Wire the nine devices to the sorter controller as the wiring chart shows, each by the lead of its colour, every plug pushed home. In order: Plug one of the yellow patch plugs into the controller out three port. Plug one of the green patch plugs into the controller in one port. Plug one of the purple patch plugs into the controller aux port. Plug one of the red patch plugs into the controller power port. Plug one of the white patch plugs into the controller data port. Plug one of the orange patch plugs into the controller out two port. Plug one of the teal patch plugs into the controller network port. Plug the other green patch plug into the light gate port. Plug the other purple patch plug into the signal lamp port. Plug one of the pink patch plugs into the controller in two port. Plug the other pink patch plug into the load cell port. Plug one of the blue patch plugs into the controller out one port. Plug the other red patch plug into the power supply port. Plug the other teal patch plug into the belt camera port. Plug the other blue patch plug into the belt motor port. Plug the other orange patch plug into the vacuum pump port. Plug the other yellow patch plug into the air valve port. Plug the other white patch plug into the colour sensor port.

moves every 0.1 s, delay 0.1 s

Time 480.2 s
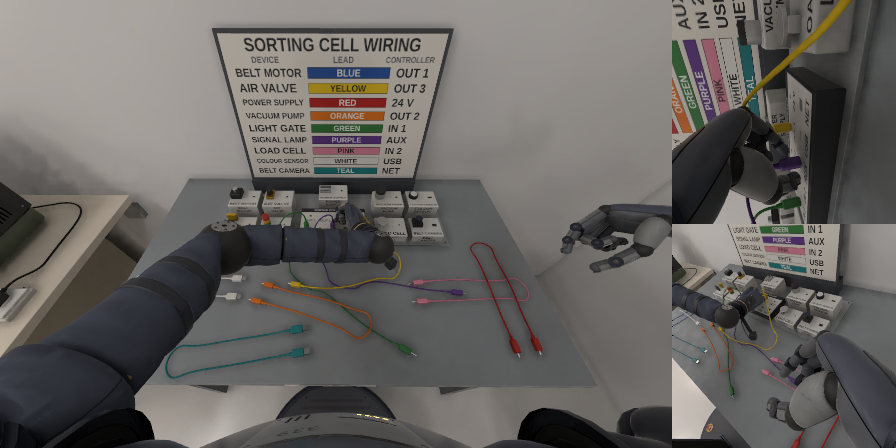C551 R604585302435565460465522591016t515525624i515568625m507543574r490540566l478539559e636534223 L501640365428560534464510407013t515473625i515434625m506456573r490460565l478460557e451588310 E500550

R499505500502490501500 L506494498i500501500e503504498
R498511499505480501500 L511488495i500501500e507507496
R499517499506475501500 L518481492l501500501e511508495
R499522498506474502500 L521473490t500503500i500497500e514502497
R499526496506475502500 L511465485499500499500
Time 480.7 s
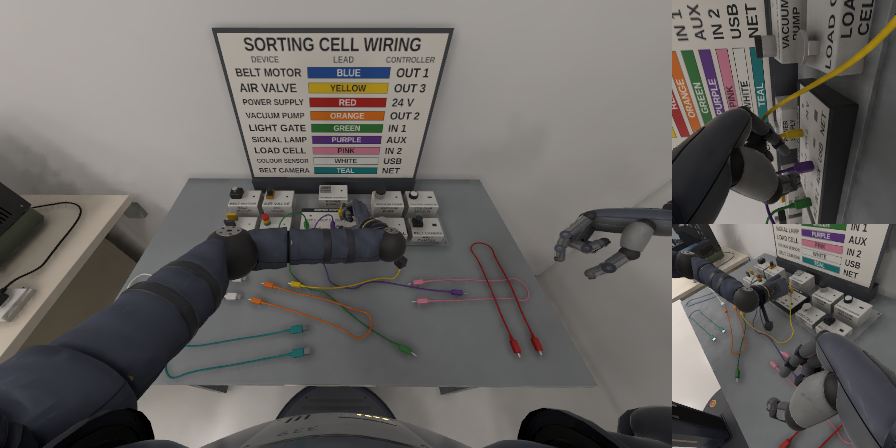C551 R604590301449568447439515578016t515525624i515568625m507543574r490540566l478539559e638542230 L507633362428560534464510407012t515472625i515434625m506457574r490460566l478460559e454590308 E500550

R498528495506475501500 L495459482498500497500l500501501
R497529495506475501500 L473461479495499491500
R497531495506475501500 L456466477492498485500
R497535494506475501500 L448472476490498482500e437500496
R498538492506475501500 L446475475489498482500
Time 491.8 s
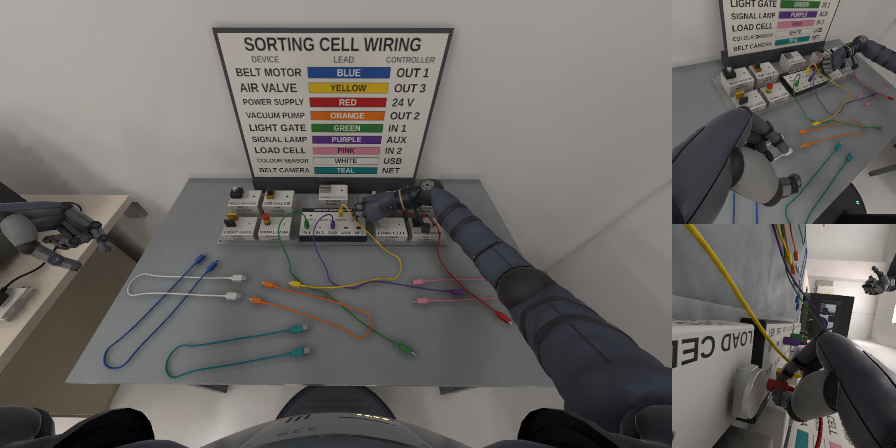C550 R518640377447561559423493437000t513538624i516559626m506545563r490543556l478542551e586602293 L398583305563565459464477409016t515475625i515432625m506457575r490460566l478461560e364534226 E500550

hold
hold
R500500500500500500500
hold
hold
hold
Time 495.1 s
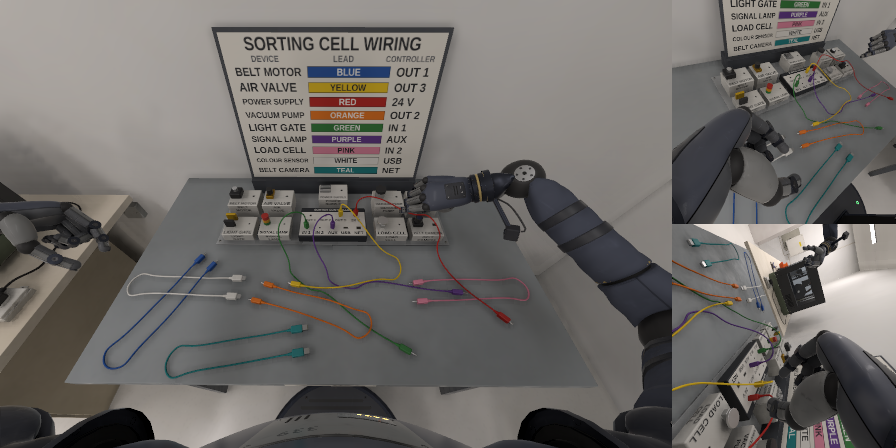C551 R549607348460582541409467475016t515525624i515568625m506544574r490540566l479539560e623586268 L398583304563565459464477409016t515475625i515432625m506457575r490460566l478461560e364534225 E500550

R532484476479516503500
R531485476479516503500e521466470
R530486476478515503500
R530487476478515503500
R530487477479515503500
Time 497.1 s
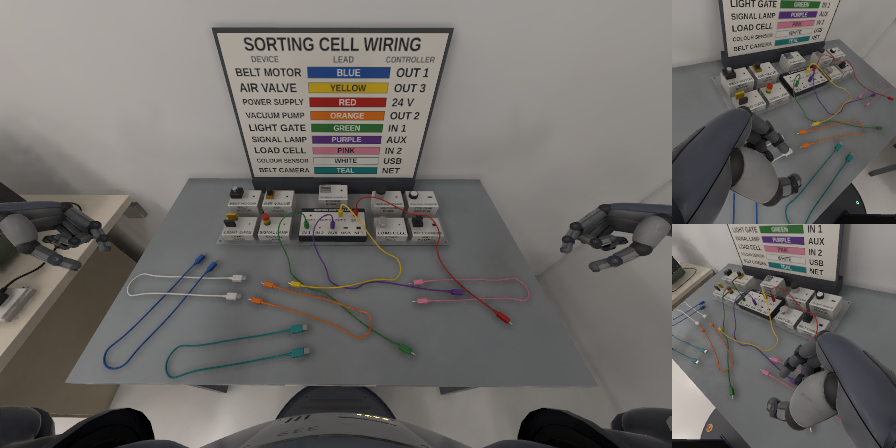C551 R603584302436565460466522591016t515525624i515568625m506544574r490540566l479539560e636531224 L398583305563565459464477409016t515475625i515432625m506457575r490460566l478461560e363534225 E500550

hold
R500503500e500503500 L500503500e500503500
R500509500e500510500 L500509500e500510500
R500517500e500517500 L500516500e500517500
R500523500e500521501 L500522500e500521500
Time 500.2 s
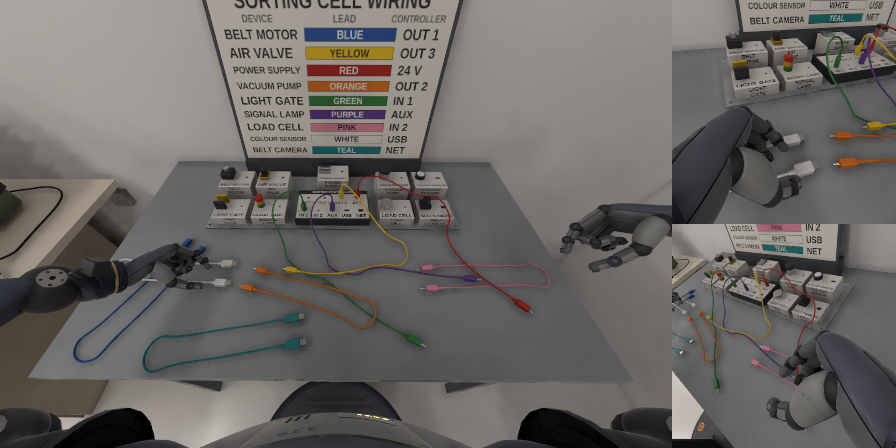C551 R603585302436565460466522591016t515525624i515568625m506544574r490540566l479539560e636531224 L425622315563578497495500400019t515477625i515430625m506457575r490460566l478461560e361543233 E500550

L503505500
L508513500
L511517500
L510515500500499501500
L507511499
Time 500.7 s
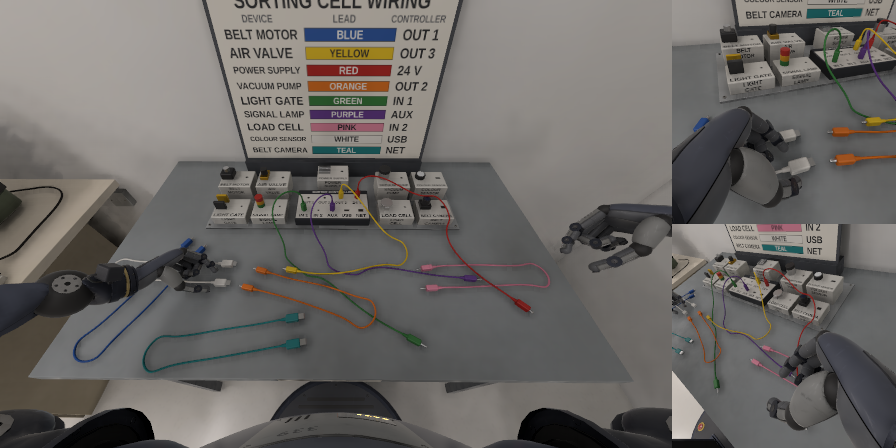C551 R603585302436565460466522591016t515525624i515568625m506544574r490540566l479539560e636531224 L428627315563578497495500400019t515477625i515430625m506457575r490460566l478461560e361546236 E500550

L505507499
L502503500
hold
hold
hold
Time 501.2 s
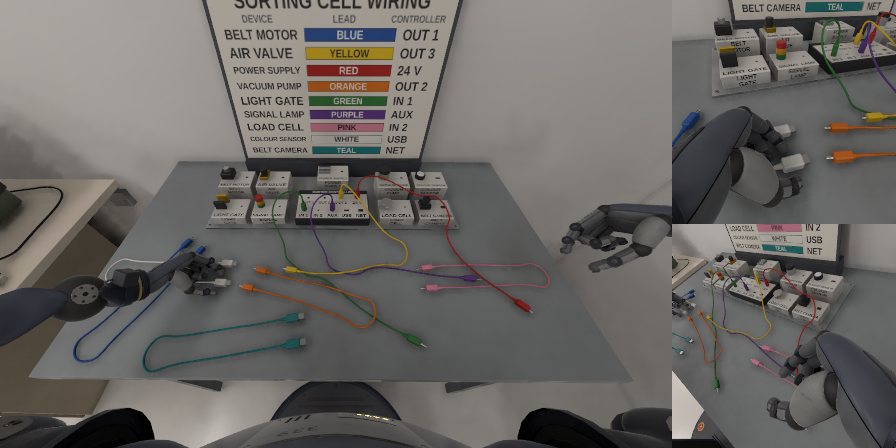C551 R603585302436565460466522591016t515525624i515568625m506544574r490540566l479539560e636531224 L430630315562578497495500400019t516477624i515430625m506457575r490460566l478461560e361548239 E500550

Lt499494500i500505500
hold
hold
Lt499494500i500505500
Li500505500
Lt499495500i500505500
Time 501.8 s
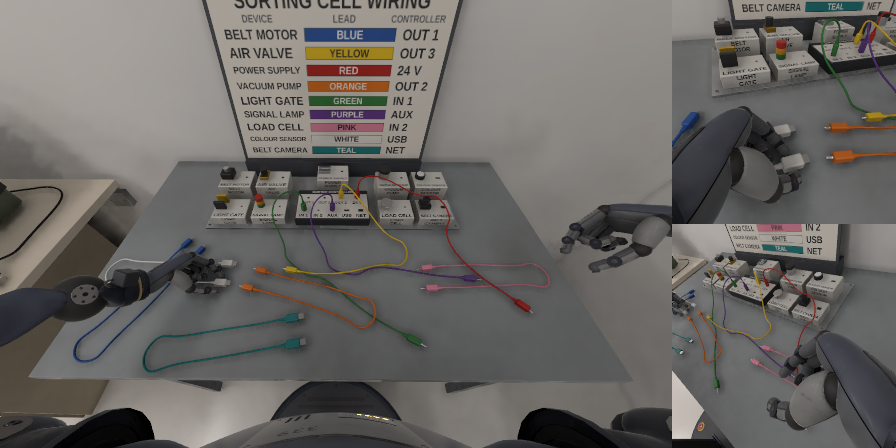C551 R603585302436565460466522591016t515525624i515568625m506544574r490540566l479539560e636531224 L430630315562578497495500400011t517472625i516434626m506457574r490460566l478461560e361548239 E500550

Lt498494500i500506500
Lt498494500i500506500
Lt498496499i500503499
Lt499490497i501509497m500500498r500500498l500500498
Lt500485494i502514494m500500497r500500497l501500497
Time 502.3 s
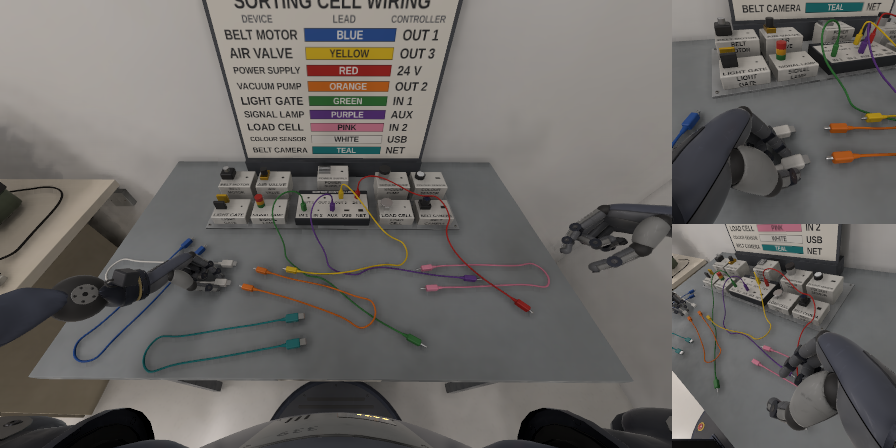C550 R603585302436565460466522591016t515525624i515568625m506544574r490540566l479539560e636531224 L430630315562578498496500400005t516468626i515439626m506457574r490460566l478461560e361548239 E500550

Lt500483493i503516494
Lt500482494i503517494m500500497r500500497l501499497
Lm500500497r500500497
Lm500500497l501500498
Lm500500497r500500497l500500498
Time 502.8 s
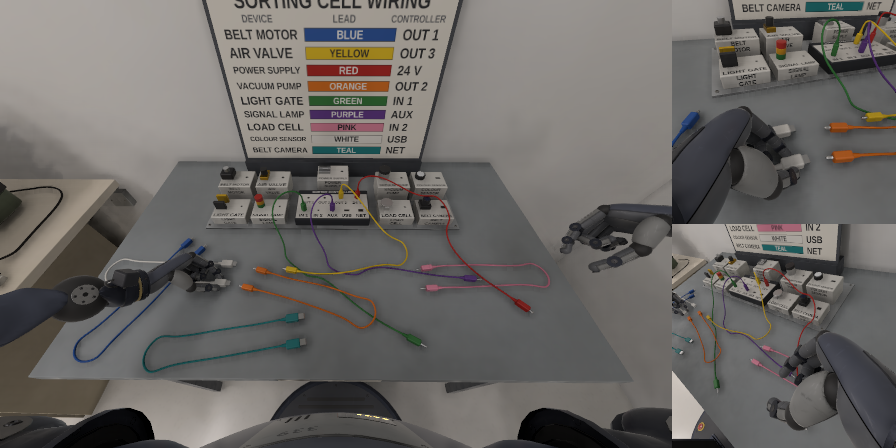C551 R603585302436565460466522591016t515525624i515568625m506544574r490540566l479539560e636531224 L430630315562578497496500400003t517467624i516440625m506456570r490460562l479460556e361548239 E500550

hold
L501496500m500500497r500500497l500500498
L502486501
L505475503500501501500t501487496i502512496m500500497r500499498l500499498
L511467506501502501500t500492498i501508498m500500497
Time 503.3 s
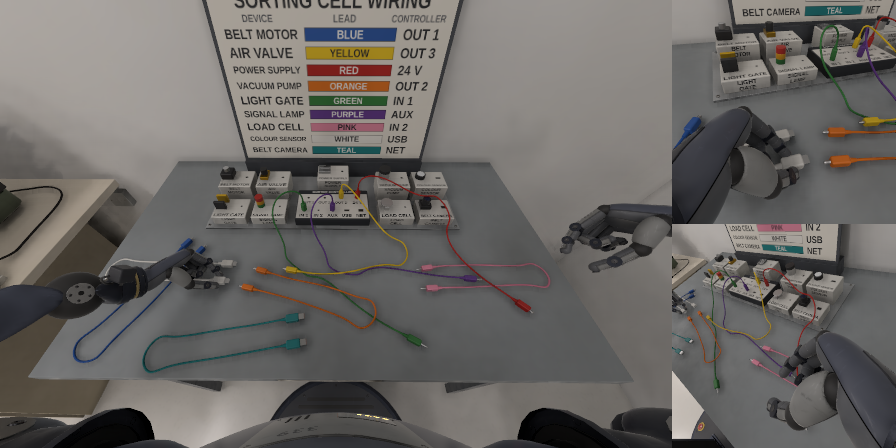C551 R603585302436565460466522591016t515525624i515568625m506544574r490540566l479539560e636531224 L431626315562578497495500400003t516466625i516440626m506456566r490460558l479460553e361546238 E500550

L517465510504504503500m500499498
L521470512507507506500r499498499l500499500
L522474513510509509500i501509497
L525476515512511510500
L529477518515513512500
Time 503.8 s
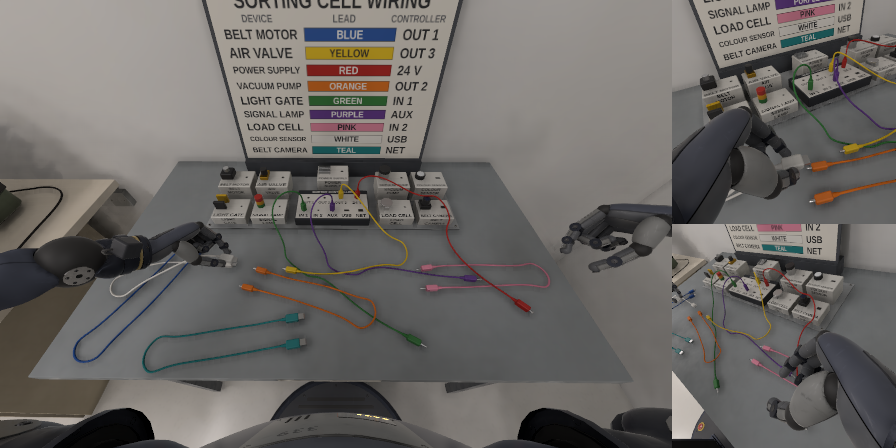C551 R603585302436565460466522591016t515525624i515568625m506544574r490540566l479539560e636531224 L440610321552585500482511402005t516467625i515440626m506455564r490458557l478459552e361544239 E500550

L532479519516514514500e506567522
L533481519516515514500e514571531
L533485519516515514500t501490498e521561539
L534487519516515514500e525545545
L535489519516515514500t501490497e527533546
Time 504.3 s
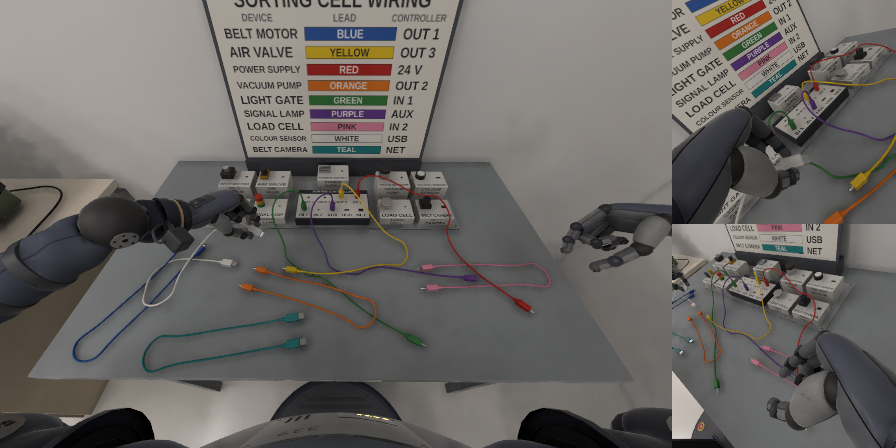C551 R603584302436565460466522591016t515525624i515568625m506544574r490540566l479539560e636531224 L458599332531594516451530418005t516467625i515440626m506455564r490458557l478459552e367576254 E500550

L536491519517515515500e529524545
L536493519517515515500t501489496i502510497
L535495519516515514500t501491497i502509497
L535497519516515514500t501489497i502510497
L536498520516515514500t500488496i501512496m500500499
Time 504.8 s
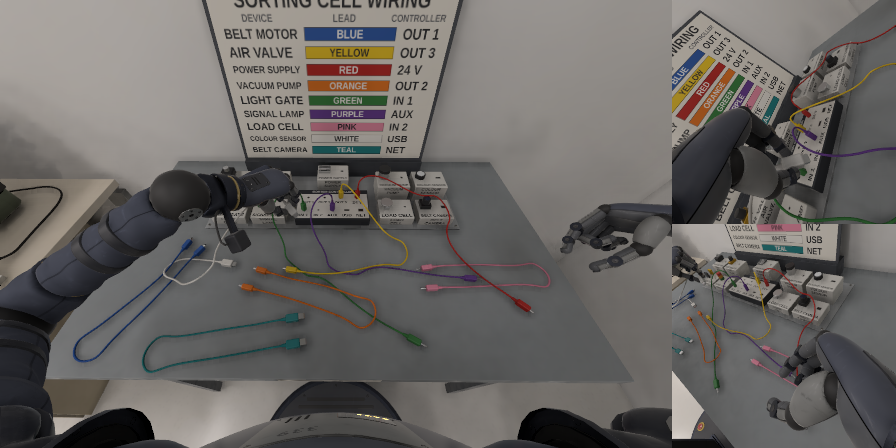C551 R603584302436565460466522591016t515525624i515568625m506544574r490540566l479539560e636531224 L477595343513591539422534447005t517467625i516440626m506455564r490458557l478459552e383589278 E500550

L536500520516515514500t500486496i501513496r500499499l500500499
L536502520516515513500t501485495i502515495
L535504520516515513500t501483495i503516495
L534506520516515514500t501483494i503517494
L533510519517515514500
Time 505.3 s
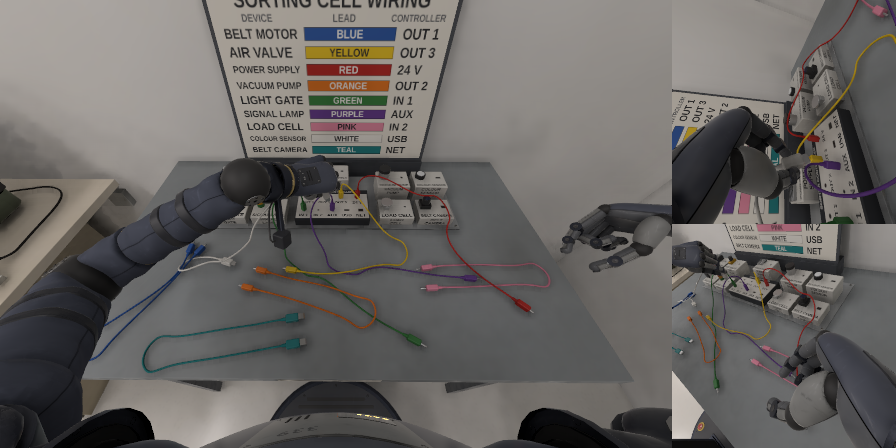C551 R603584302436565460466522591016t515525624i515568625m506544574r490540566l479539560e636531224 L496596356505577563404521481004t517466625i516440626m506455563r490457556l478459551e399589294 E500550

L531515517517515514500
L523523513513512511500
L513532507508508507500
L505535502505505503500
L500530500502502501500t500486496i502515495
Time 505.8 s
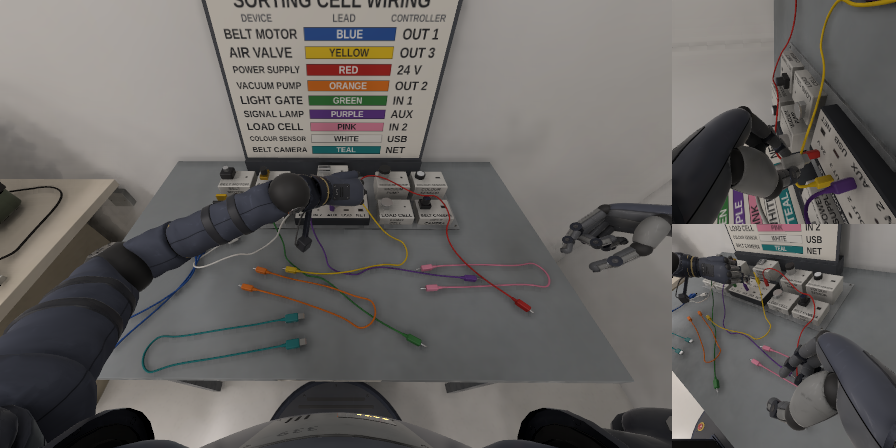C551 R603585302436565460466522591016t515525624i515568625m506544574r490540566l479539560e635531223 L509608363505562579400502506004t517466624i516440626m506455563r490457556l478459551e410590301 E500550

L499520500t499491498i501510497
L500509500t499492498i501509497
Lm500500501l501500501
Lr500501501
hold
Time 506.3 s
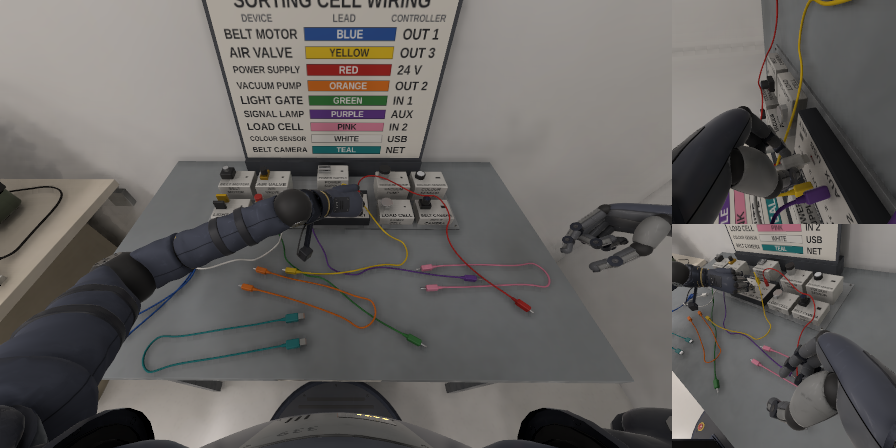C551 R603585302436565460466522591016t515525624i515568625m506544574r490540566l479539560e635531224 L509615363506561579400501507005t517467625i515440626m506455564r490457556l478459551e410594298 E500550

hold
hold
hold
hold
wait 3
L499500501499501503500
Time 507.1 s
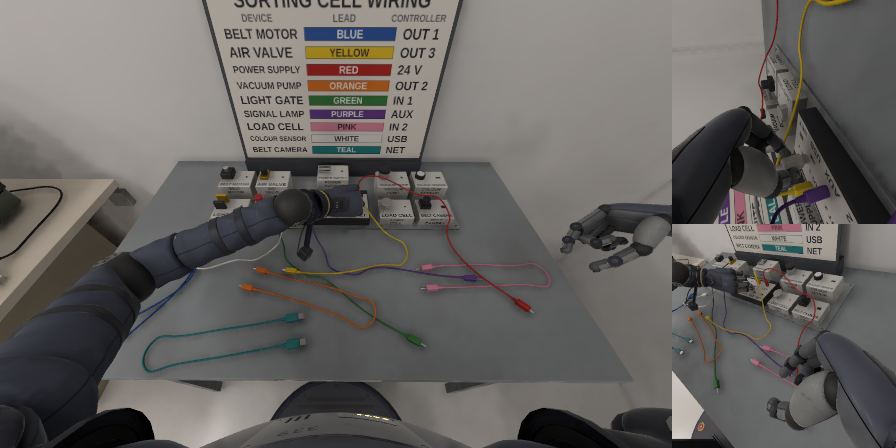C551 R603584302436565460466522591016t515525624i515568625m506544574r490540566l479539560e636531224 L509615363506561579400501507005t517467625i515440626m506455564r490458557l479459552e410594298 E500550

L499501502498503505500
L500502501498502503500
L500503500
L500504500
L500504500
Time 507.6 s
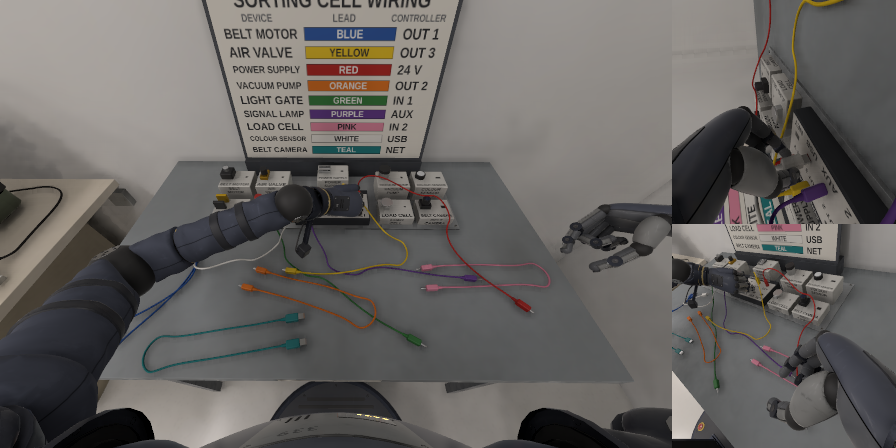C551 R603585302436565460466522591016t515525624i515568625m506544574r490540566l479539560e635531224 L509616364505563578400497509005t517467625i515440626m506455564r490458557l479459552e410592300 E500550

hold
hold
Lt501489497i502510497
Lt501488496i502512496r500499499
Lt502486496i502513496m500500499l500500499
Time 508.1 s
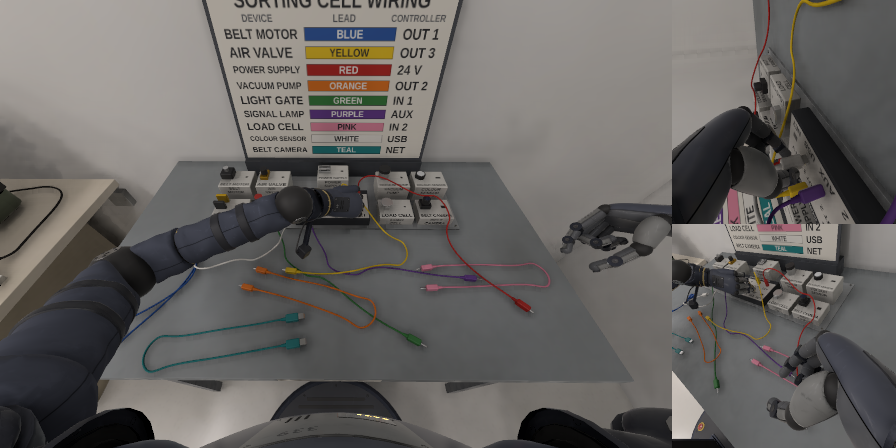C551 R603585302436565460466522591016t515525624i515568625m506544574r490540566l479539560e636531224 L509617364505563578400497509005t516467625i516440626m506455564r490458557l479459552e410592300 E500550

Lt503478492i504521492m500499500l500500499
Lt504469486i506530485m500500501l500500501
L499502501t504467485i506532484m499500500l500500501
L497505501i504533483m500500499l500499500
L497507500
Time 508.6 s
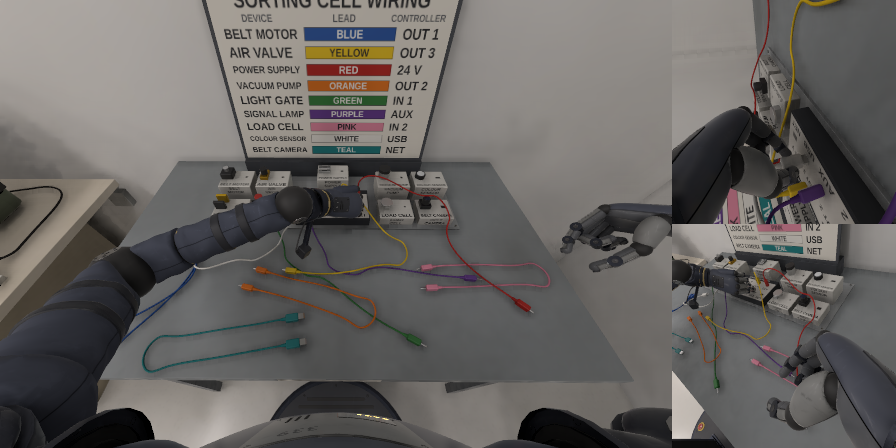C551 R603585302436565460466522591016t515525624i515568625m506544574r490540566l479539560e635531224 L509617364505563578400497509003t516465624i516440626m506455564r490457556l478459552e410592300 E500550

L497509501i506532484
L495511502499500501500
L495512502
L495512502
L494511502
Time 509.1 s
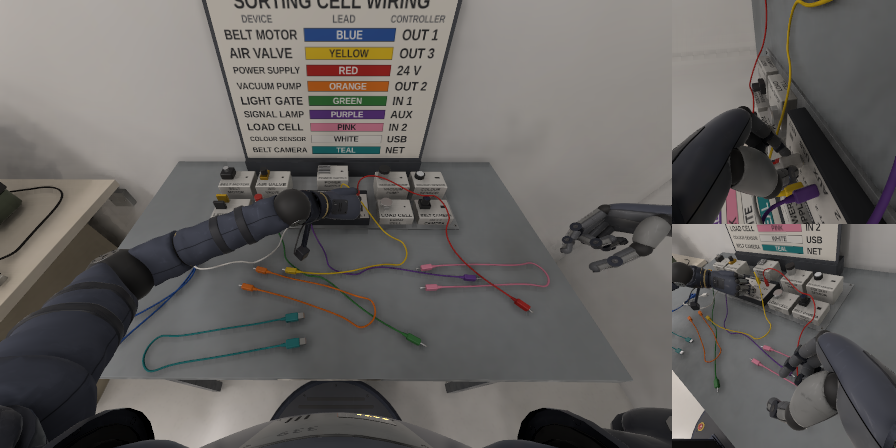C550 R603585302436565460466522591016t515525624i515568625m506544574r490540566l479539560e635531224 L508619364506562578400498510003t516465624i516440626m507455563r490457556l478458551e409593299 E500550

L496506502
L499502501t505470486
L500501501
L500501501
hold
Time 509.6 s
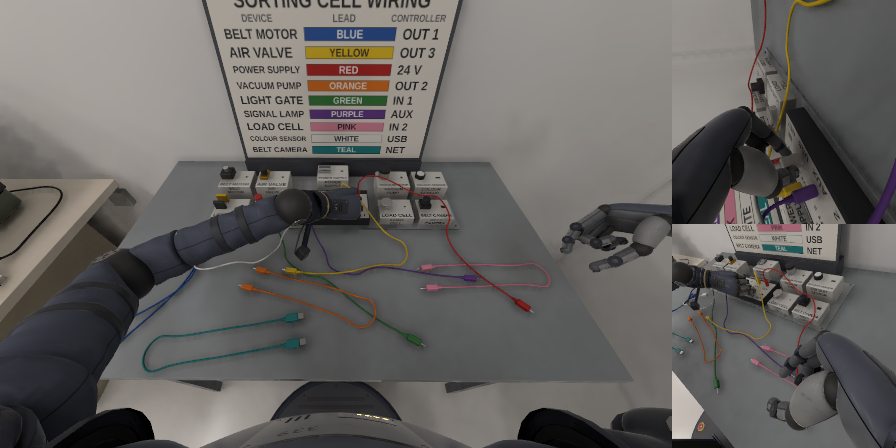C551 R603584302436565460466522591016t515525624i515568625m506544574r490540566l479539560e636531224 L508618364506563578400497509003t517465624i516439626m507455563r490457556l478458551e410593299 E500550

hold
Lt501484495i502518494
Lt499500500i500501500
Lt500501500i500499500
Lt500502500i500497500
Lt500503499i500497499
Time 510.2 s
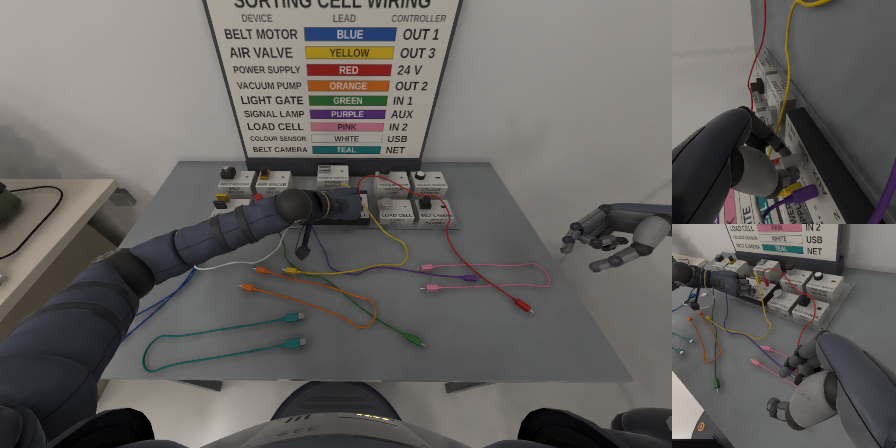C550 R603584302436565460466522591016t515525624i515568625m506544574r490540566l479539560e636531224 L508619364505563578400497509005t517467625i515438626m507455563r490457556l478458551e410593299 E500550

Lt500507499i500494499m500500502r500501502l500501501
Lt499507500m500499504r500502506l501503503
Lt499505500i500497500m500501505r500501504l500502503
Li499500500m500502508r500503504l501502505
Lt499501500i500501500r500502504l501501504
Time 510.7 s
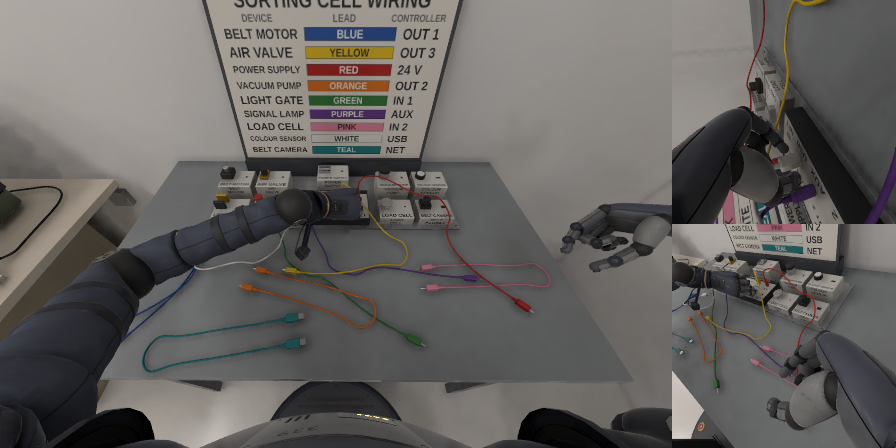C551 R603584302436565460466522591016t515525624i515568625m506544574r490540566l479539560e636531224 L508619364505563577400497509015t516473624i515431625m507455566r490458561l478460554e410593299 E500550

L500496497r500501505l501501504
L499489491t498501501i500501500m500500502
L499481485t499500500m500500502l500500502
L499474478
L497468475500501501500t500501500i500499500
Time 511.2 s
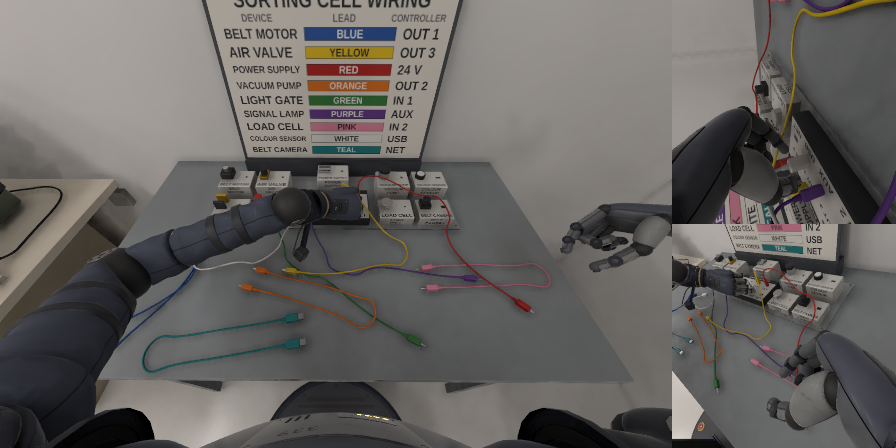C551 R603584302436565460466522591016t515525624i515568625m506544574r490540566l479539560e636531223 L508614360505563577400497509015t515474625i515432625m507457573r490460566l479461559e408592299 E500550

L493464475498502502500t500501500
L490469479494506507500
L488479484491512513500
L486488488488515516500
L486493489487516517500
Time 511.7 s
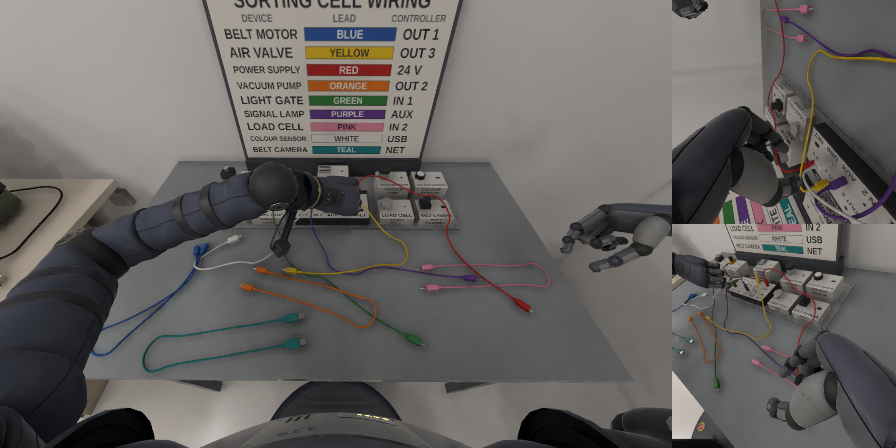C551 R603584302436565460466522591016t515525624i515568625m506544574r490540566l479539560e636531224 L504599348506569573403487520016t515475624i515431625m507457574r490460566l479461559e404580303 E500550

L486496489487517517500
L486498489487517517500
L486499489487516517500
L486500489487516517500
L486502489487516517500
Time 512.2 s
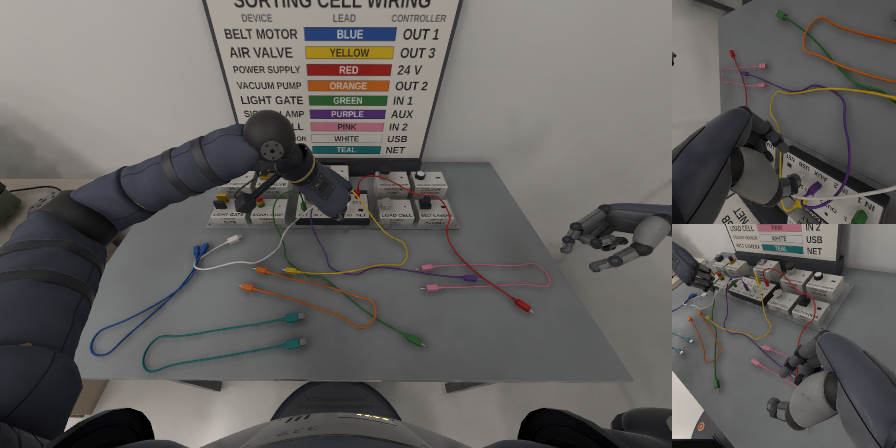C551 R603584302436565460466522591016t515525624i515568625m506544574r490540566l479539560e636531224 L495597341500584554422466553016t515475624i515431625m507457574r490460566l479461559e406566308 E500550

L487503489487516517500
L487503490487516517500
L486505490487516517500
L486506489488516517500e517487508
L486507489488516518500e517479508
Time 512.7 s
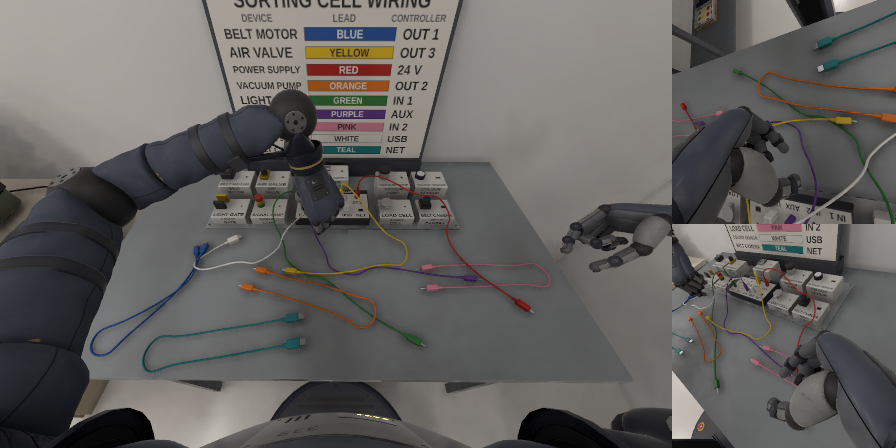C551 R603584302436565460466522591016t515525624i515568625m506544574r490540566l479539560e635531224 L487599334485592535455462581016t515475624i515431625m507457574r490460566l479461559e415561313 E500550

L486507490488516518500e517476507
L485509489488516517500e518478507
Re500500501 L485511489488516517500e520480505
L484512489488515517500e522483505
L484513489488515517500e523484504
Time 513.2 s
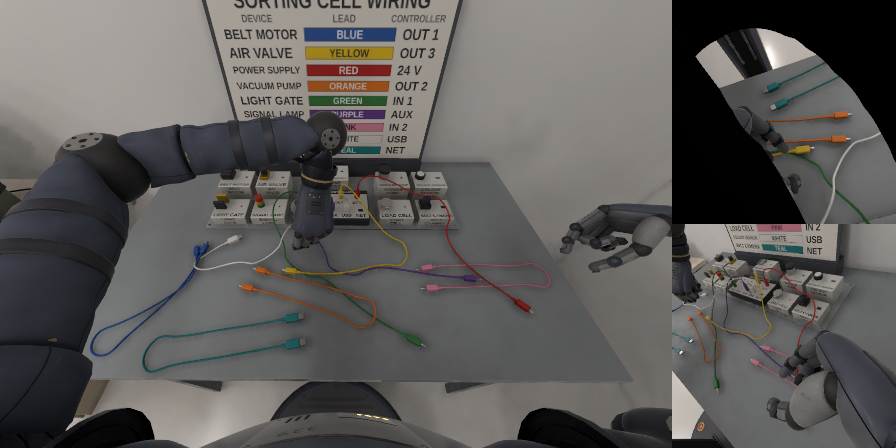C551 R603585302436565460466522591016t515525624i515568625m506544574r490540566l479539560e635531224 L478604328463590523494474596016t515475624i515431625m507457574r490460566l479461559e425549317 E500550

L483516488488516516500e525489504
L481520488489514515500e523493503
L479524489491511513500e518497502
L479527491494508508500e507504501
L483526495
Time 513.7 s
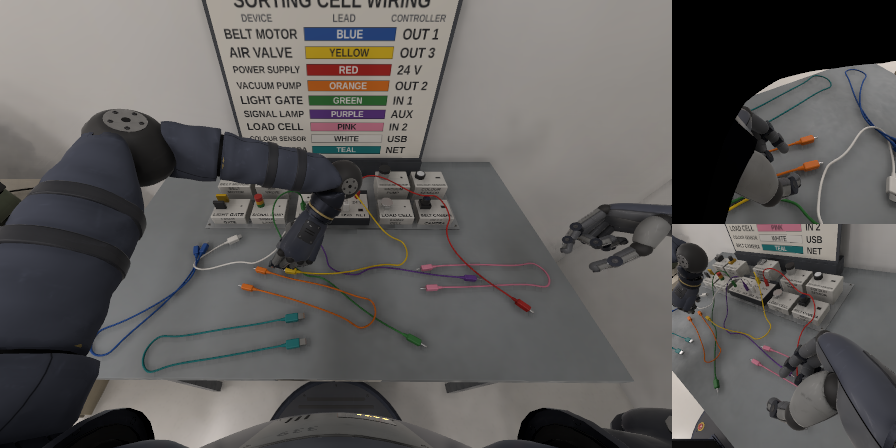C551 R603585302436565460466522591016t515525624i515568625m506544574r490540566l479539560e635531224 L467614322443580517525497597016t515475624i515431625m507457574r490460566l479461559e436544318 E500550

L489519498
L496509499500500500500
hold
hold
hold
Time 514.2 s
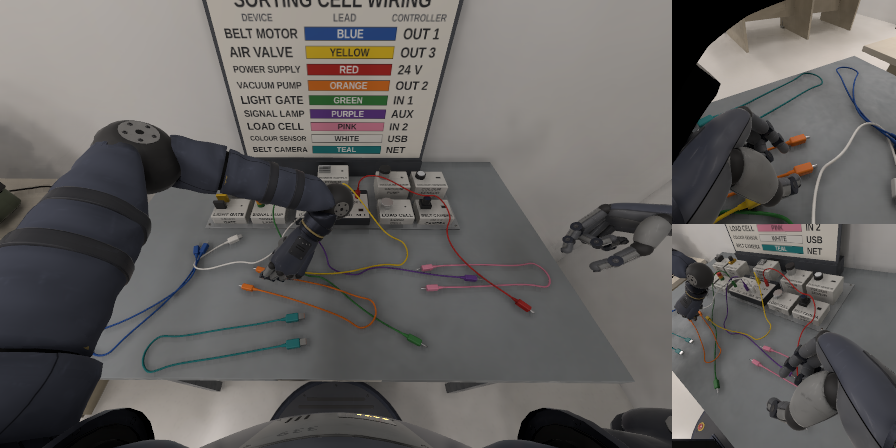C551 R603584302436565460466522591016t515525624i515568625m506544574r490540566l479539560e636531224 L462622320441579518529500596016t515475624i515431625m507457574r490460566l479461559e435547318 E500550

L495509501
L490517502500500501500
L489517502
L492513502
L495509502
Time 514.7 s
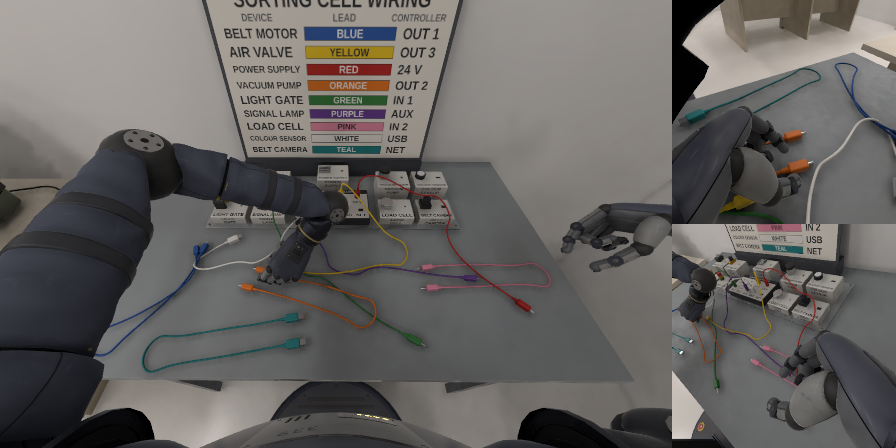C551 R603584302436565460466522591016t515525624i515568625m506544574r490540566l479539560e636531223 L459627321440578518528500596016t515475624i515431625m507457574r490460566l479461559e434551318 E500550

L497505501
hold
L499501500
L499501500t500496500i500504500
Lt500495500i500505500
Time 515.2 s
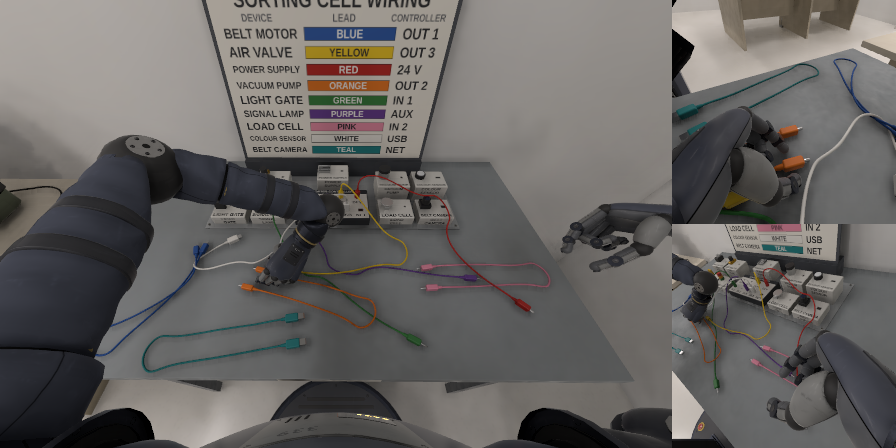C551 R603584302436565460466522591016t515525624i515568625m506544574r490540566l479539560e635531224 L457630322440578518529500596016t515475624i515431625m507457574r490460566l479461559e433552318 E500550

Li500505500
Lt499496500i500505500
Lt499496500i500506500
Li500506500
Lt499496500i500506500
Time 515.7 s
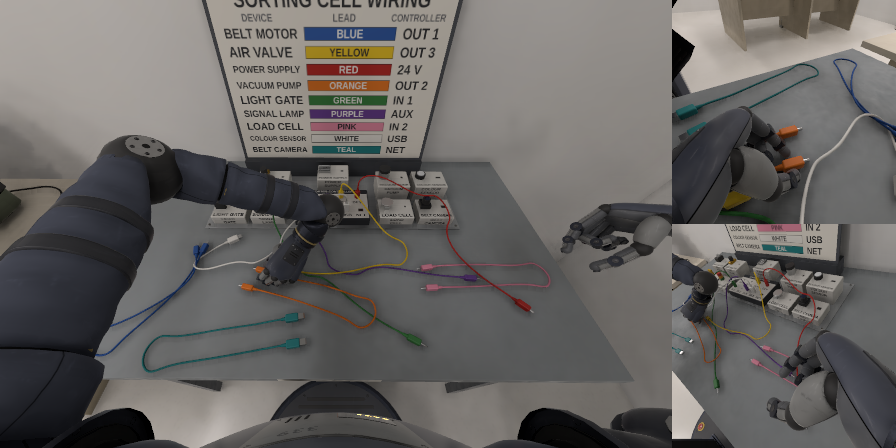C551 R603584302436565460466522591016t515525624i515568625m506544574r490540566l479539560e635531224 L457630322440578518529500596006t516469624i515438626m507457574r490460566l479461559e433552318 E500550

Lt499495500i501506500
Li501507500
Lt499497499i501505498
Lt500491497i502510496m500500498r500500498l500499499
Lt501485494i503515493m500500497r500500497l501500497
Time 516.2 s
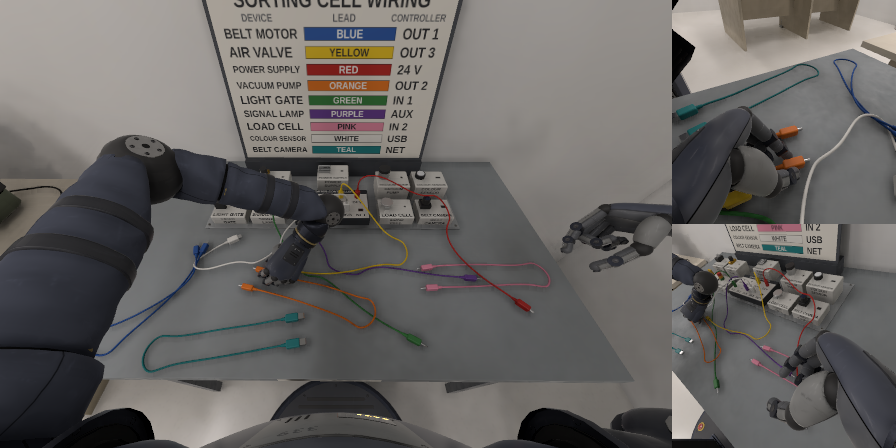C551 R603584302436565460466522591016t515525624i515568625m506544574r490540566l479539560e635531224 L457630322440578518528500596002t516467625i516443627m507457574r490460566l479461559e433552318 E500550

Lt501483494i503516493m500500497
Li502516494m500500497r500500497l501499497
Lt500489497i501511496m500500497r500500497l501499497
Lt499493498i500507498m500500497
Lm500500497r500500497l500500498
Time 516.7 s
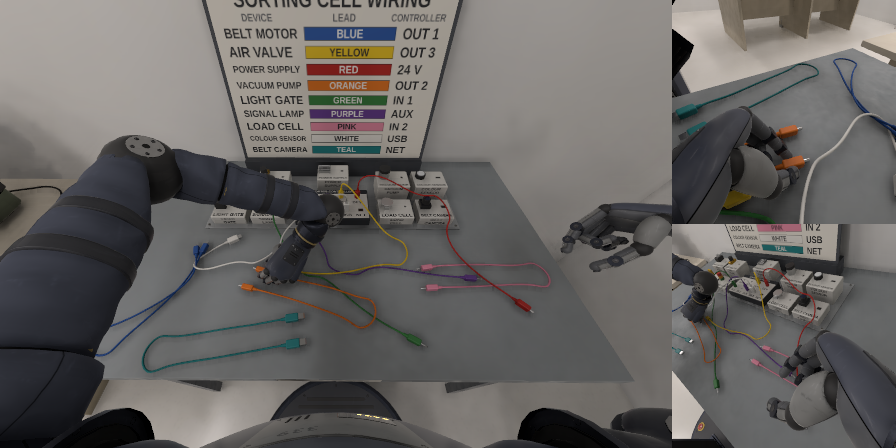C551 R603584302436565460466522591016t515525624i515568625m506544574r490540566l479539560e635531224 L457630322440578518529500596001t516466624i516443626m507457569r490460561l479460555e433552318 E500550

L500499500t500492498m500500497l500500498
L500491501t500491498i502510497m500500497r500499497
Re500500499 L501480502t500492498i501508497m500500497l500499498e498485500
L504468506500499498500m500499498e497478499
L506461511501498496500t501492498r499499499e495475498
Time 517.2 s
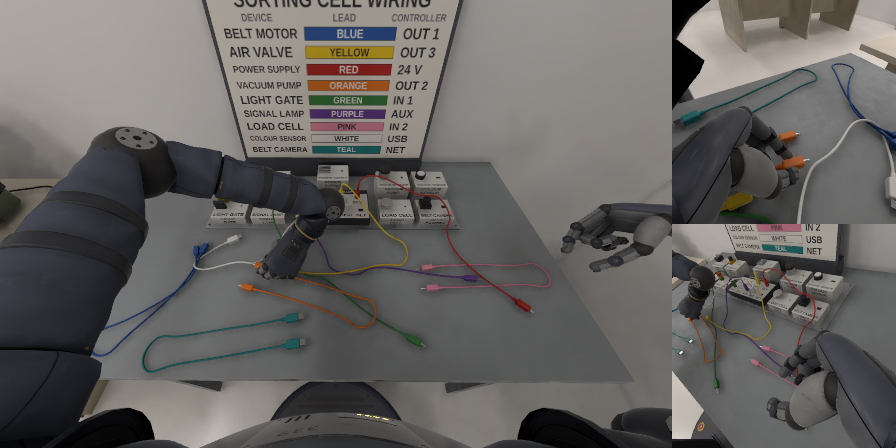C551 R603584302436565460466522591016t515525624i515568625m506544574r490540566l479539560e636531223 L458624322441579518528500596002t515467625i516443626m507457565r490459558l479459552e433549318 E500550

L509460517503494489500r499498499e489468495
L511462522505489482500i501508498e483465492
L512468525506487479500r500499500e477475490
L512474525507488478500e478487492
L512480525507488478500t501492498i501509497e477494492
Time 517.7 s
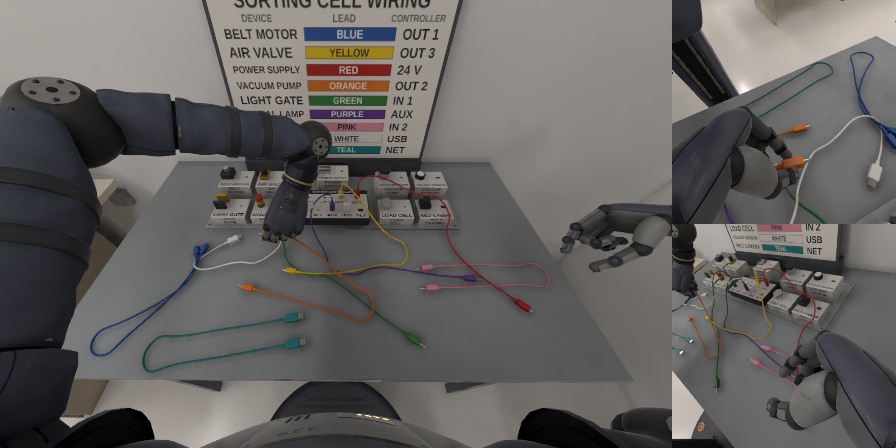C551 R603584302436565460466522591016t515525624i515568625m506544574r490540566l479539560e635531224 L464604333463591516510486599002t516466625i516443626m507456564r490457557l479459552e426534315 E500550

L512483525507488478500e478499493
L512486525506488478500e480503494
L512489526506488478500t502489497i502510497r500500499e481509495
L513492525507487478500t502488496i502512496m500499499l500499500e481512495
L513493525507487478500t501486495i502513495l500499499
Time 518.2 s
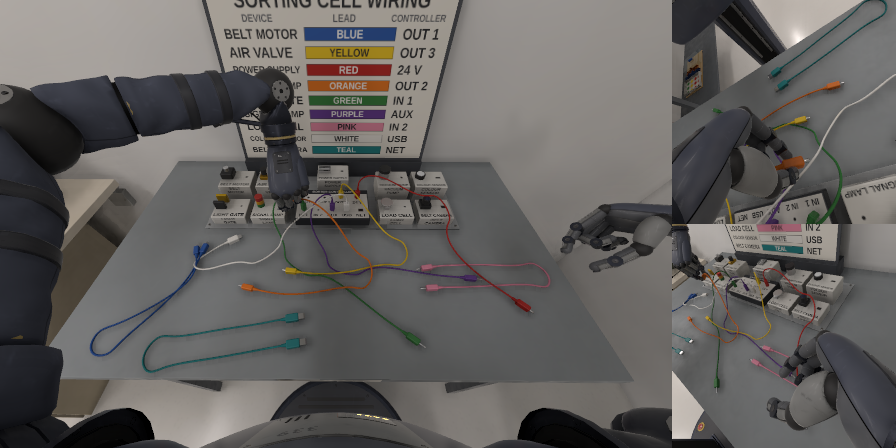C551 R603584302436565460466522591016t515525624i515568625m506544574r490540566l479539560e635531224 L473596347499597523479477595002t516466625i516443626m507456564r490457557l479459552e414534312 E500550

L514495526507488478500t501485495i502515494r500499499
L514497526507488478500t502484494i503517493
L514500526507488478500t502484495
L515502526507488478500
L516505526507488477500i503516494e489524496
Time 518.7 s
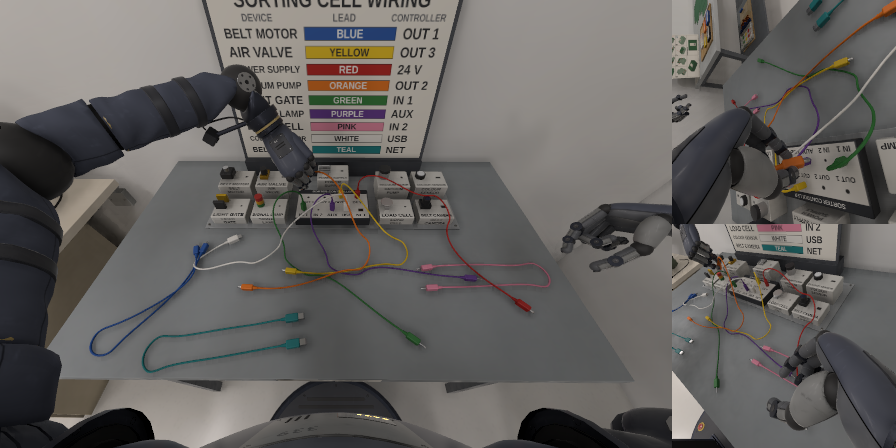C551 R603584302436565460466522591016t515525624i515568625m506544574r490540566l479539560e636531224 L482594362530587538448481583002t516466624i516443626m507455563r490457556l478458551e406543309 E500550

L515509525507488477500e489526494
L514514523507488478500
L513520521506488479500
L509529514505491484500
L504537505504495491500e499531495
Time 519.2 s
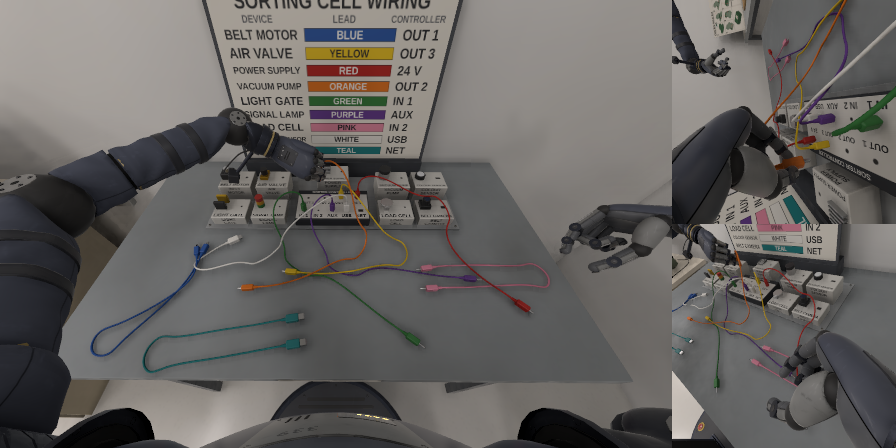C551 R603585302436565460466522591016t515525624i515568625m506544574r490540566l479539560e636531224 L491601376551565556426499568002t516466624i517443626m507455563r490457556l478458551e402560307 E500550

L502534501502498496500e501522496
L501526499t502489497i501512496m500500499e503516498
L501514499t502493498i501508497e502508499
Lm500501500l500500501
Lt499492498i501509497m500501501r500501501
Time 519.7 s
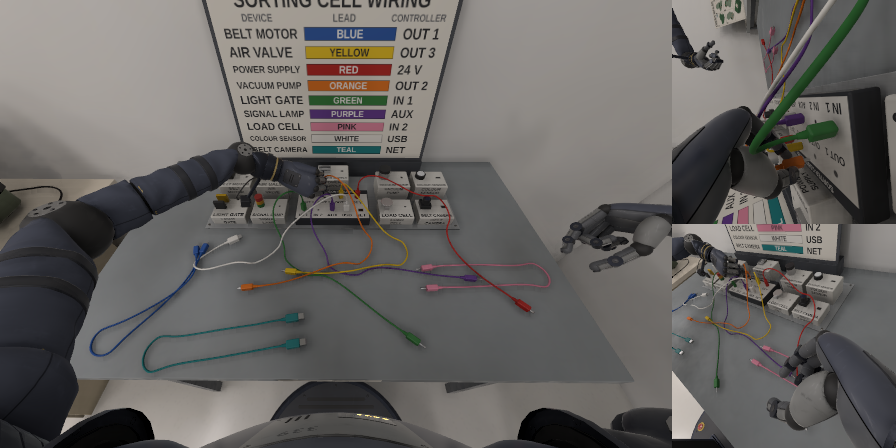C551 R603584302436565460466522591016t515525624i515568625m506544574r490540566l479539560e636531223 L492614377552561559424501565002t516466624i516443626m507455563r490457556l478458551e402570305 E500550

Lt499492498
hold
hold
hold
L501502499499500499500
L501504499498500498500
